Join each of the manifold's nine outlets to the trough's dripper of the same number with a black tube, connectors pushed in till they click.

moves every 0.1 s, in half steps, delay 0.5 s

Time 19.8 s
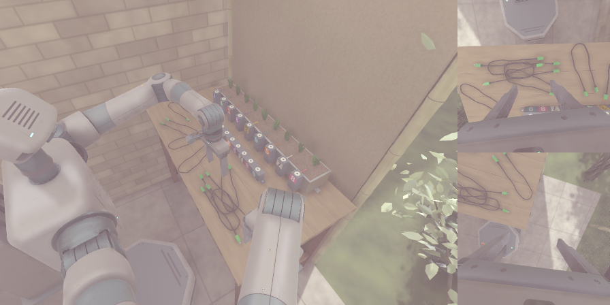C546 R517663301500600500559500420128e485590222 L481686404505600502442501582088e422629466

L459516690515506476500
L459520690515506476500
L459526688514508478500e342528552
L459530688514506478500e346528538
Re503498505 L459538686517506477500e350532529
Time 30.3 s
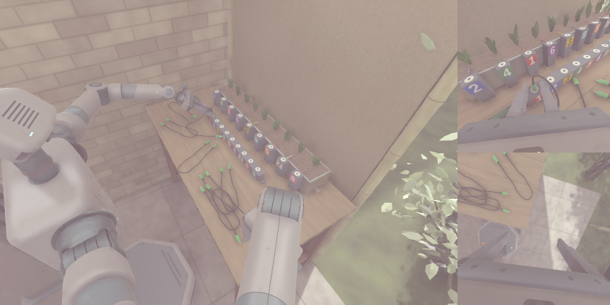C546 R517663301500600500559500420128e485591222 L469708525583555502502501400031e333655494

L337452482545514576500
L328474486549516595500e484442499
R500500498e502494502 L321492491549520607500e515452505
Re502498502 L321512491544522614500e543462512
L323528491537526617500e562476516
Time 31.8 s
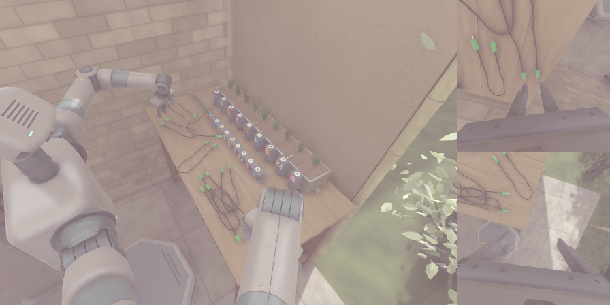C546 R517663301500600500559500420128e485590222 L396708517463588530445505417031e336638496

hold
hold
L500520498
L501540496500502500500
L501556496
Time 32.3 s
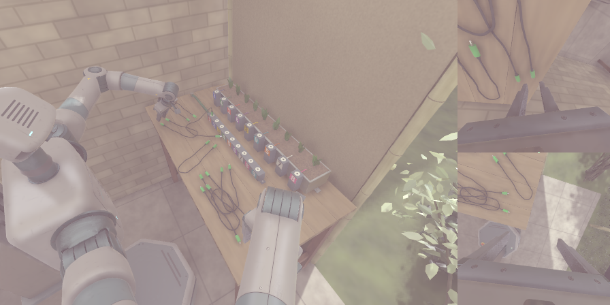C546 R517663301500600500559500420128e485590222 L395711517457585531443500418031e341638496

L501556496
L501546496
L501532496
hold
hold
L498502500
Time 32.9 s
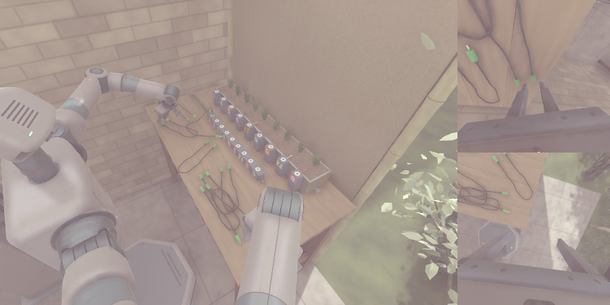C546 R517663301500600500559500420128e485590222 L395717516456585531442500418031e342640496

L498500500500500500469
hold
hold
hold
hold
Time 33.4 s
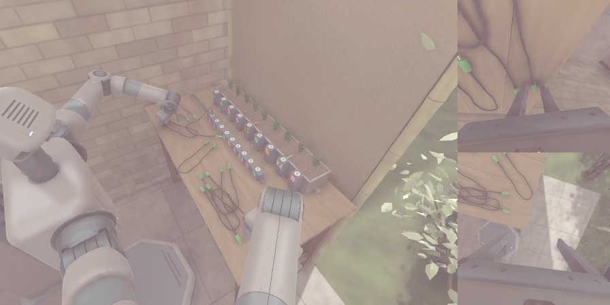C546 R517663301500600500559500420128e485590222 L396723516457585531442500419031e343642496

hold
L503488494
L508476489
L520452479501500496500
L533428467502498490500
L552400453504492476500
L570382442505486462500
L589372435505480442500e482448499
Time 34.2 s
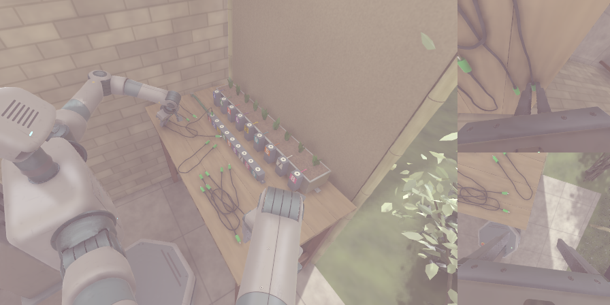C546 R517663301500600500559500420128e485590222 L396722516457585531442500419012e343642496

L604374434504476425500
L620384433500474414500
L634396436495474407500
L651416445489474404500
L663436457483474403500
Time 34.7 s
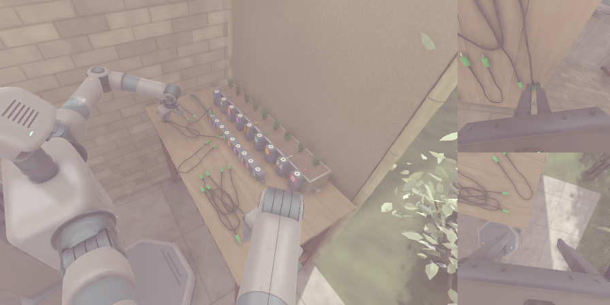C546 R517663301500600500559500420128e485590222 L405707508467589532446510416012e343636496

L673468475477474404500
L676498496473476405500e489550502
L669532521467480406500e480568498
L655560543462482408500
L629576559461486415500
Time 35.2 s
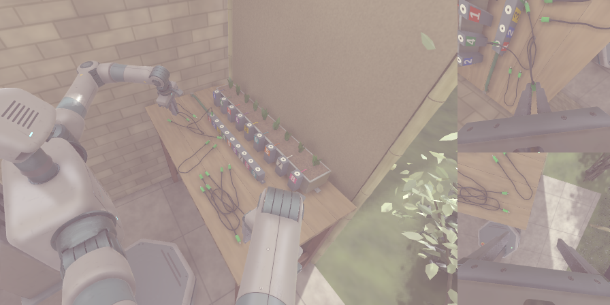C546 R517663301500600500559500420128e485590222 L430686497515594530475533409012e337632496

L602584566463488428500
L573580565471490446500
L553572557480494464500
L532554545490496478500
L520540532
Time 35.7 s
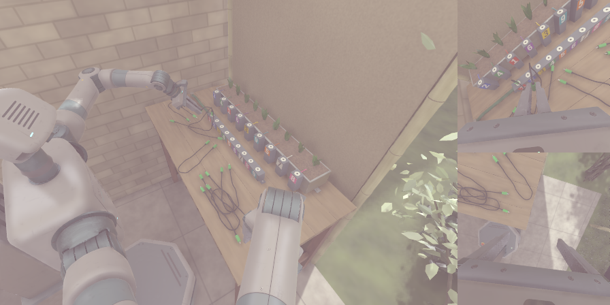C546 R517663301500600500559500420128e485591222 L463689499564575520507520402012e335644495

hold
hold
L500504502
hold
hold
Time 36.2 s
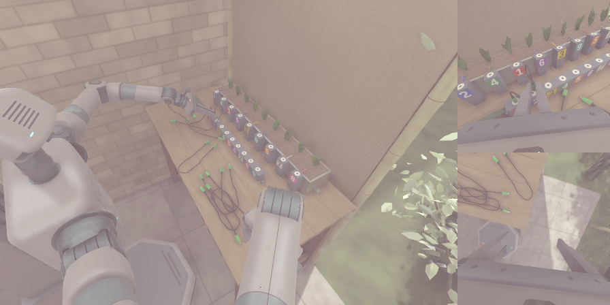C546 R517663301500600500559500420128e485591222 L476702510583554513515501401012e336655494

hold
L501508496
L501516494
L501522494
L501522496500498502500
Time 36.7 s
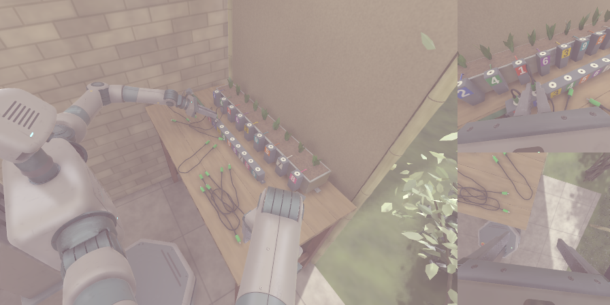C546 R517663301500600500559500420128e485591222 L477704512584553514516500401012e336656494

L498524498499492504500
L496526497499482506500e513520496
L494534497499476508500
L494544497496470509500
L494550497494470511500
L494556497493470513500
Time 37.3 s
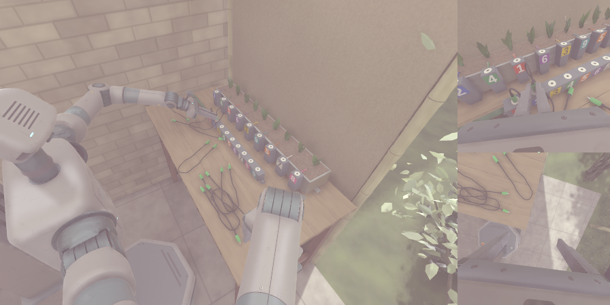C546 R517663301500600500559500420128e485591222 L477708511583553514516500401012e337658494

L494558497493472513500
L493558497492472513500
L494552497492472513500
L494550497492474513500
hold
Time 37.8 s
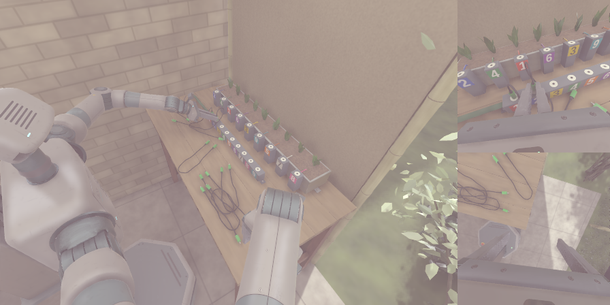C546 R517663300500600500559500420128e485590222 L477709511579554528533501406012e340664493

hold
hold
hold
hold
L494534497494498509500
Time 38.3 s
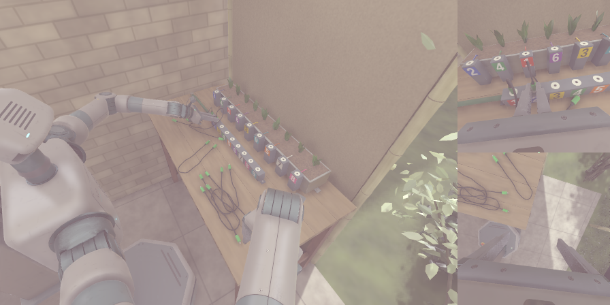C546 R517663300500600500559500420128e486590223 L477710511573555542550500413013e344669491

L494520499497500506500
L494506499497500504500
L494494499500500502518
L494492499500500500500
hold
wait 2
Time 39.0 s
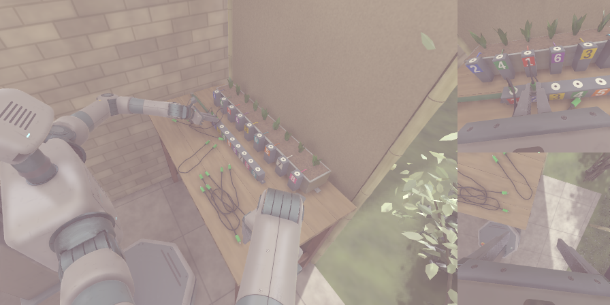C546 R517663301500600500559500420128e485590223 L477710511572555543552500414013e344670491

hold
hold
hold
L498498500
L489494494
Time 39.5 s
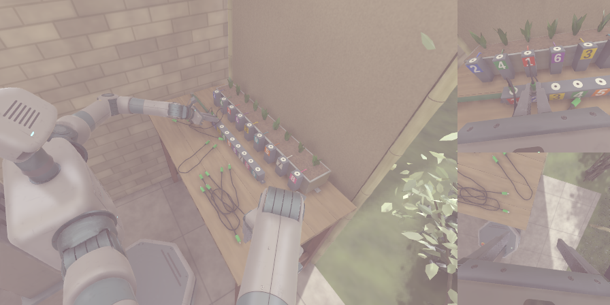C546 R517663301500600500559500420128e485590222 L477710512572555543552500414022e344669491

L474488485e483486503
L451476468497500506500
L434466451493500513500
L431456436482502531500
L433456424472502552500
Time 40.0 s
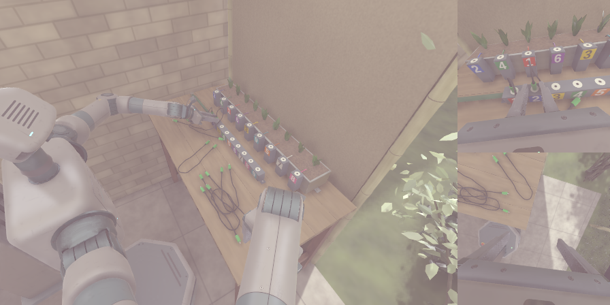C546 R517663301500600500559500420128e485590222 L477710511572555543552500414031e343669491

L459464415460502572500
L492482401453504589476
L521506408450504592500
L540532428451506589500
L546552452457506579500
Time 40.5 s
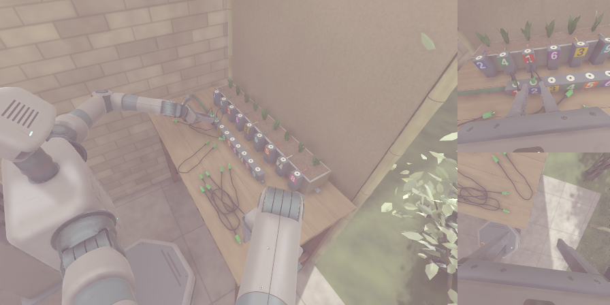C546 R517663301500600500559500420128e485590222 L467704504567562541552500414031e339661493

L542568473466504561500
L537576489476502540500
L527566497488500522500
L518554503
L509542504
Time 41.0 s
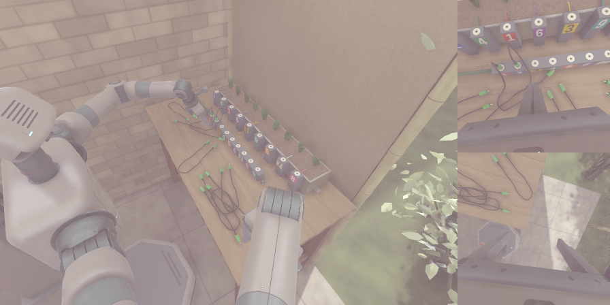C546 R518663301500600500559500420128e485590222 L468705489523596514550501413003e373652492

L504540503
L500536500
L498528500
L496518499
L490508498
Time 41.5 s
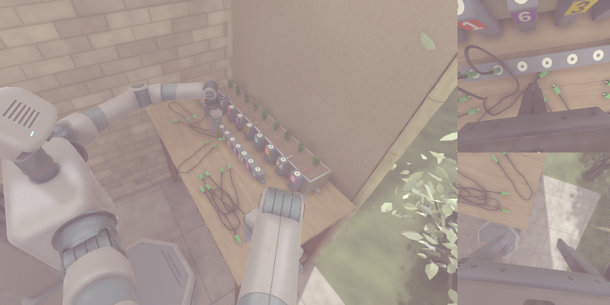C546 R517663301500600500559500420128e485590222 L475717487499600500549500413003e390656486

L483504493
L474500489
L466500484
L463500481
L468500484e478498510
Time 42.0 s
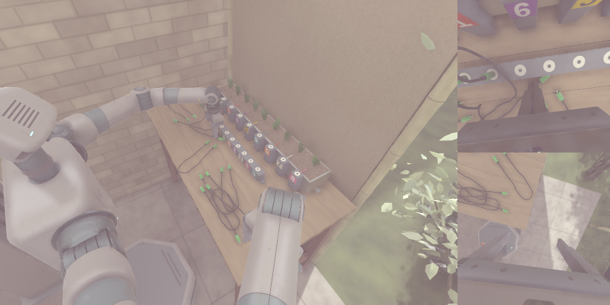C546 R517663301500600500559500420128e485590222 L475723487500600500549500413003e390658486

L478500490
L487492495
L492480499
L496456499
L496434499
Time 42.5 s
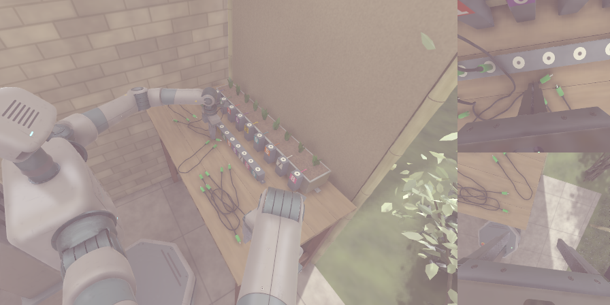C546 R517663301500600500559500420128e485590222 L470724485500600501549501413003e385659488

L498438500
L498458500
hold
hold
hold
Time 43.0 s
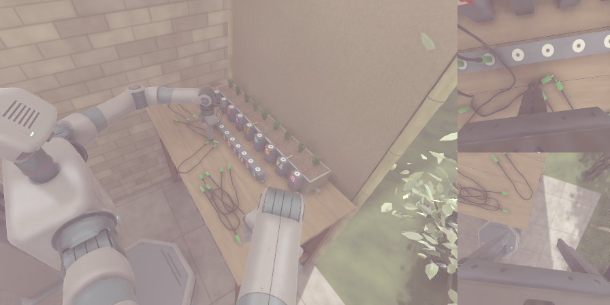C546 R517663301500600500559500420128e485591222 L468720484500600500549501413003e383656489

hold
hold
hold
hold
hold
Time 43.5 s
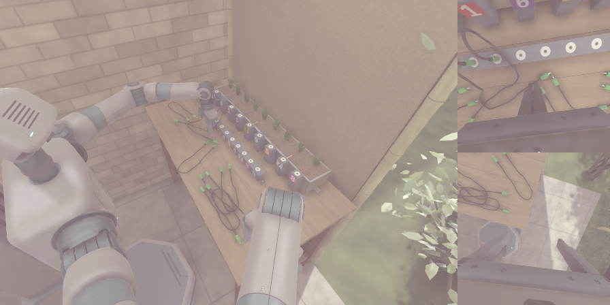C546 R517663301500600500559500420128e485591222 L468714484500600500549500413003e384653489

hold
L498494500498490498528
L498488500497478495500
L500480498491454492500
L503470496486432487500
L505460493480410486500
L506454491474398485500
L510452488470392484500
L513452486466392486500
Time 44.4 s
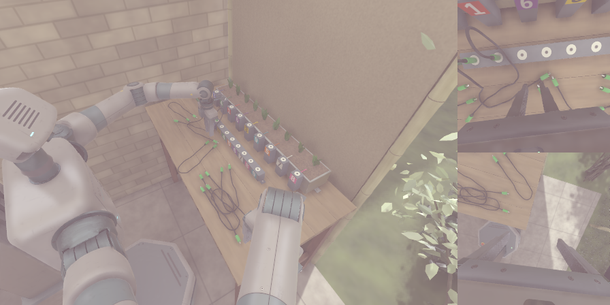C546 R517663301500600500559500420128e485591222 L469713484501600499557498418031e383653489

L517460483461392489500
L522472480457392492500
L520498481452394495500
L515520486450396497500
L508538491445398500500
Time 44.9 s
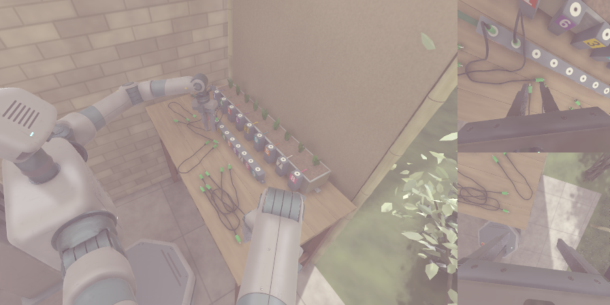C546 R517663301500600500559500420128e485591222 L471705482516598489594481470031e376655491

L503544494445402502500
L500540498448414505500
L500532498458430506500
L500524500471452505500
L500516498483472503500
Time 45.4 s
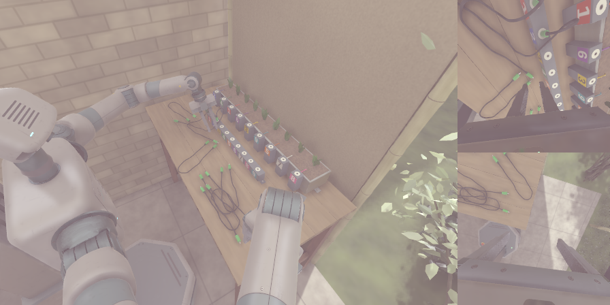C546 R517663301500600500559500420128e485591222 L474704479533591477588480544031e369661492

L498508498492486500500
L498502500
hold
hold
L498520500
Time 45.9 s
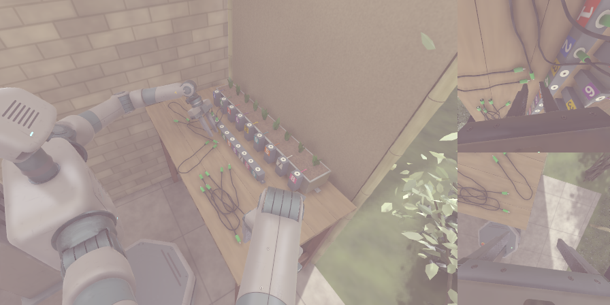C546 R517663301500600500559500420128e485591222 L475711479543585470559499581031e362668491

L498540498
L500556498
L500558498
L500546498
L498532498500500500500
L498518498
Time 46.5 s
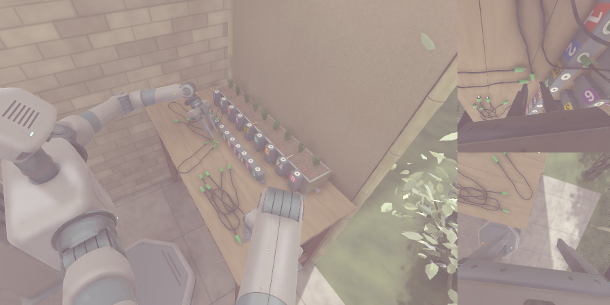C546 R517663301500600500559500420128e485591222 L475713479544585470557500582031e361669491

L498506500
L498502500
L498500500500500500469
hold
L498498500
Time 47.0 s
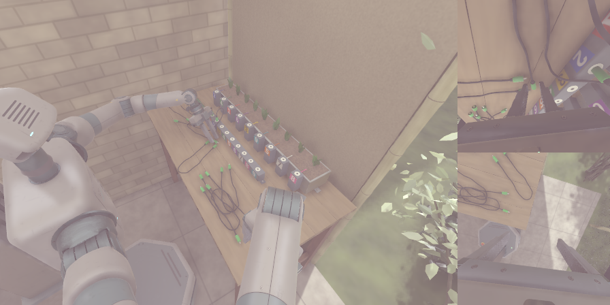C546 R517663301500600500559500420128e485590222 L475722479544585470557500582031e361673490

hold
hold
hold
L498490500
L498480500
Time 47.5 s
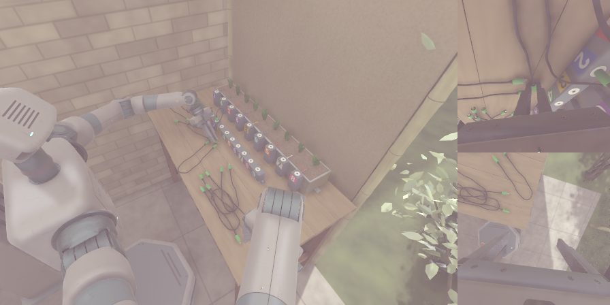C546 R517663301500600500559500420128e485590222 L475723479544585470557500582012e361673489

L500462502504502499500e503478507
L501444504509508496500
L504422511525518488500
L507406518540532481500
L513396531564544473500
L519394542581554470500
L528402558595560473500
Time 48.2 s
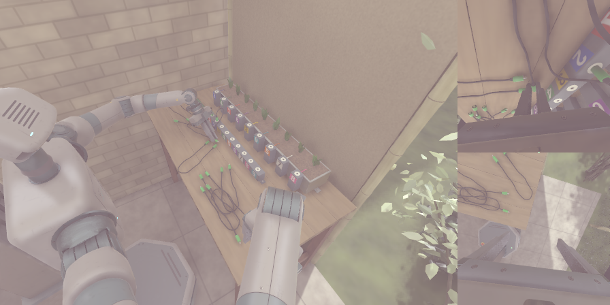C546 R517663301500600500559500420128e485591222 L475719479544585471558498582012e361671490

L534410569600562478500
L542424581604560487500
L546438590607558494500
L549454597611554502500e533466500
L550466601612552509500e533472498
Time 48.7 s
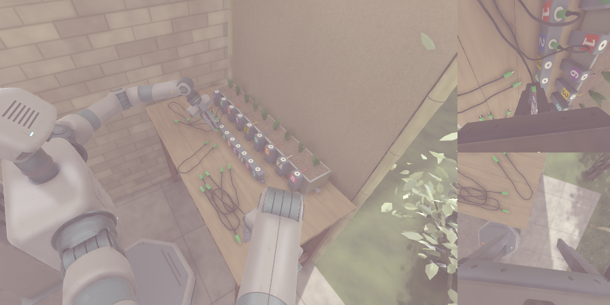C546 R517663301500600500559500420128e485590222 L478701485551586493574460554012e361661493

L550478605613548517500e540478495
L550488605611544525500e544488492
L547498598604540530500e549488491
L543506587591534533500
L535508574570526527500
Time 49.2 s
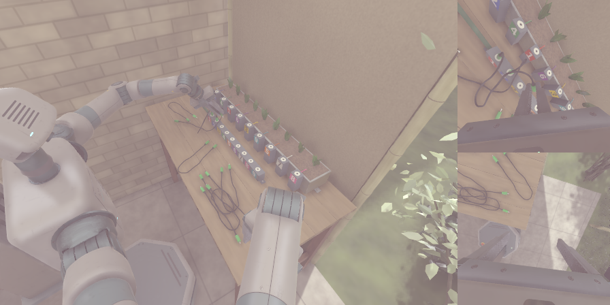C546 R517663301500600500559500420128e485590222 L487689502557576530582445485012e365654494

L527510560549518521500
L518508544528510513500
L513506529
hold
L500502508
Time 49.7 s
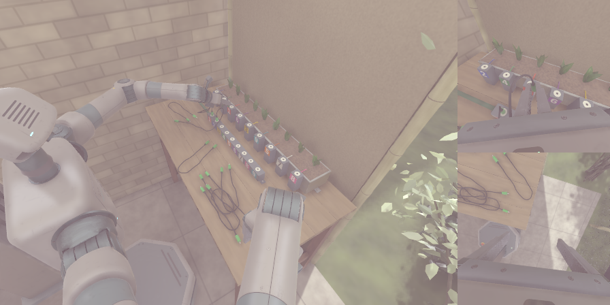C546 R517663301500600500559500420128e485591222 L496689521556557560578488439012e373651492

hold
hold
hold
L498498500
hold
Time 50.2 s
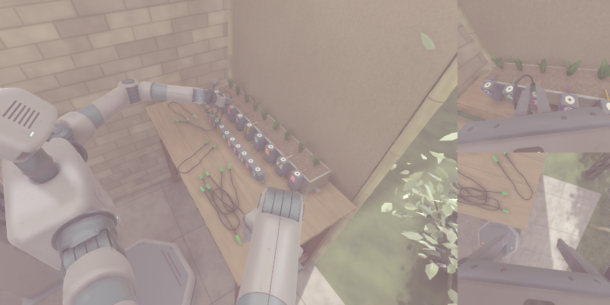C546 R517663301500600500559500420128e485591222 L499690527555553564576500435012e376651492

L501506496
L501512494
L501518494
L501520496500502500500
L498522498500508502500
L498526500498516502500
L496530499495524503500
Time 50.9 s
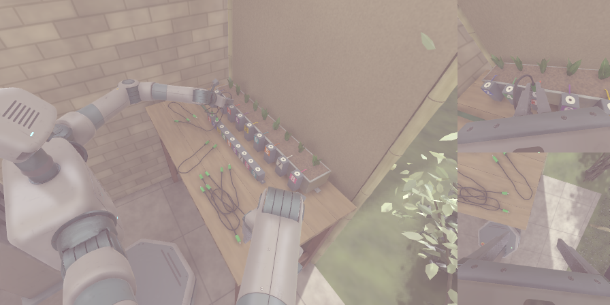C546 R517663301500600500559500420128e485591222 L499691527555553564576500435012e377652491

L494540501493528507500
L494546501492530509500
L494552501494528511500
L494556501494528511500
L492558500493528513500
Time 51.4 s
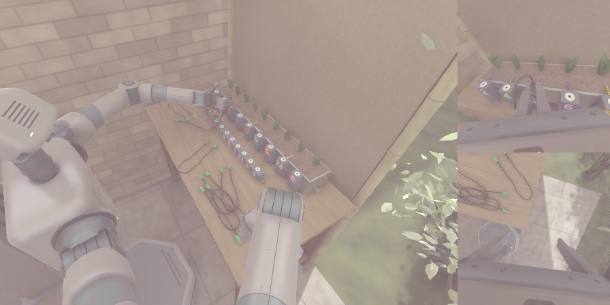C546 R517663301500600500559500420128e485590222 L499694526559553561571500430012e374653492

L494550501494528511500e485486505
L494550501493526513500
hold
L494548501494510511500
hold
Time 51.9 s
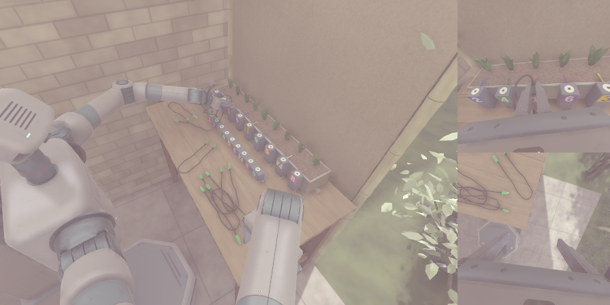C546 R517663300500600500559500420128e485590222 L499696526569554548556500417012e368653493

hold
hold
L494548501
L494546501
L494534501496500509500
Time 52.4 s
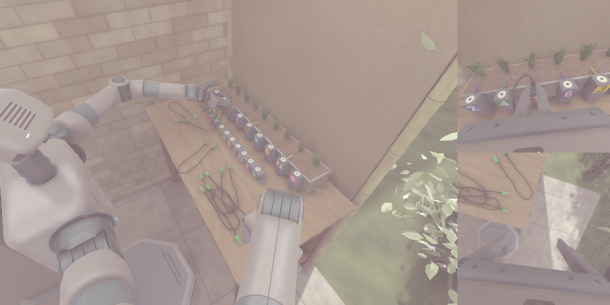C546 R517663300500600500559500420128e485590223 L499696526574554539547500412013e365650494

L494520501497500506500
L494506501499500504500
L494494501500500502518
L494492501500500500500
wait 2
L494490497
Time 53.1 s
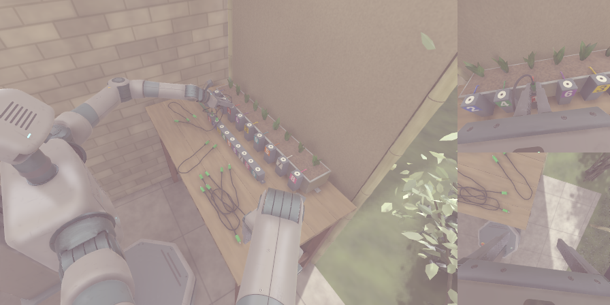C546 R517663301500600500559500420128e485590223 L499696526574554539546500411013e365650494

L493486497
L485476495
L470452488
L448426482e453462510
L421402475500500502500e431450511
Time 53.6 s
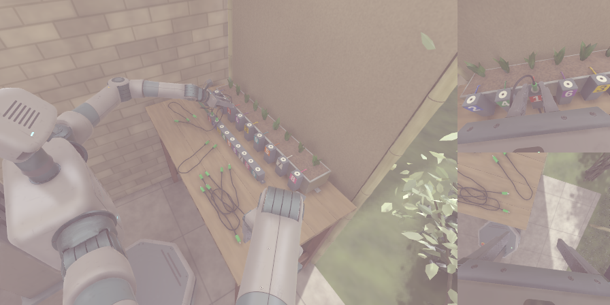C546 R517663301500600500559500420128e485591222 L498695527574554539546500411031e363650494

L393388472501500504500e406438511
L365388473505502517500
L333380479511502530500
L298382483517506550500
L482480488500500498500 B500500500
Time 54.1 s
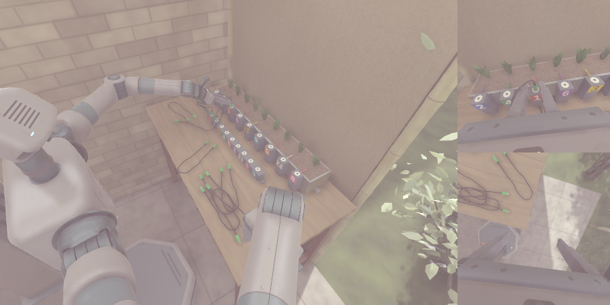C546 R517663301500600500559500420128e485590222 L493686524574555539546500411030e357645496

hold
hold
hold
hold
L479472504
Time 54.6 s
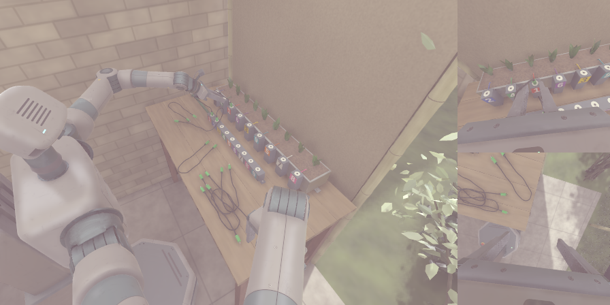C546 R519663301499600500559500419128e484592220 L487684521571561533541501409029e350640496

hold
hold
hold
hold
L490492498504496501497
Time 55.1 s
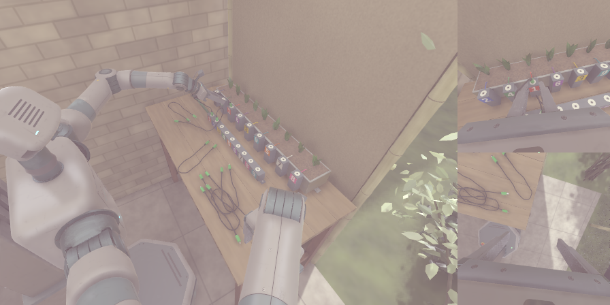C546 R518663301499600500559500419128e484591221 L487684520572562531540500408030e351640496

L502502500502498502497
hold
hold
L496496499500498500500
hold
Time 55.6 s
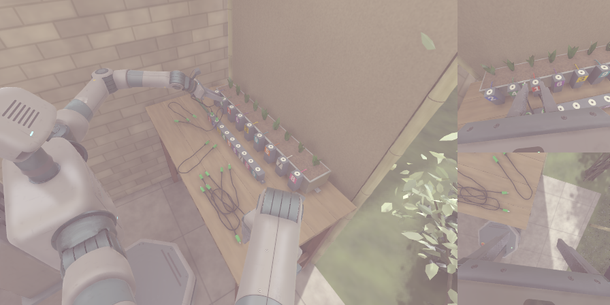C546 R517663300500600500559500419128e485591221 L483681520572560535542502409028e350640496

hold
hold
hold
hold
hold
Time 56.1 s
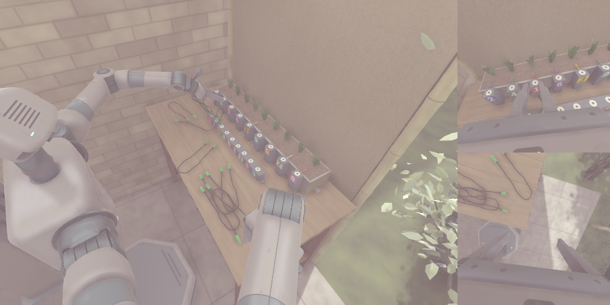C546 R517663300500600500559500419128e485591221 L485681520572560535542503409028e351640496

L494494497500500500503
L493492497
L488490498
L486488497
L484486497
